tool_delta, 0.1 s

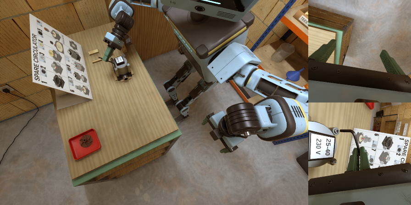R -232 658 545, -49 54 -68, -25 -84 -48, 4. L 247 606 136, 0 100 0, 46 0 -89, 110. Base. Camera 838, 2 91 41, 100 -3 0

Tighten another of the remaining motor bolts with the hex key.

R504507495502505496496 L500500500
